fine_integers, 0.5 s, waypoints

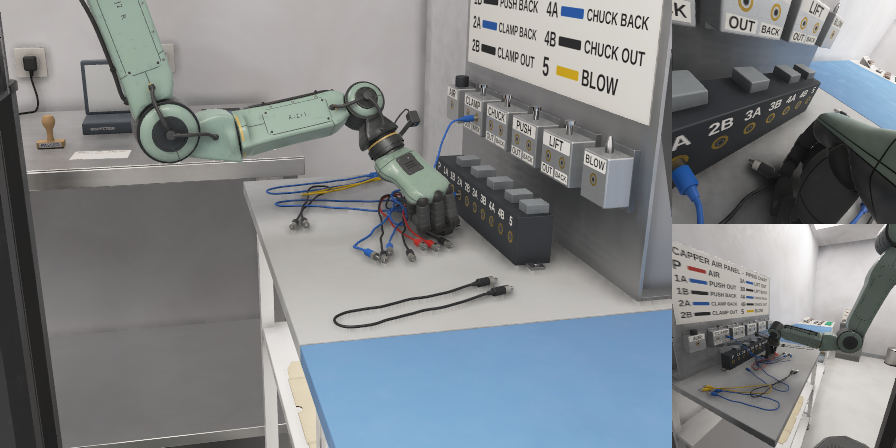R 634 -14 -1, 22 9 -97, 39 -92 0, 0, tips 23 46 128, 25 63 131, 8 53 79, -14 50 69. Base. Camera 219 -1326 477, 17 93 -32, 98 -18 -1
63410,-1386,-61,-30117,-6163,-3693,0,2295,4561,12797,2525,6326,13148,825,5338,7860,-1362,5042,6946,0,0,0

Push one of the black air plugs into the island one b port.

63400,-1391,-69,-30114,-6162,-3693,53,2269,4738,12731,2611,5967,12888,825,5370,7821,-1363,5033,6944,-8,0,4
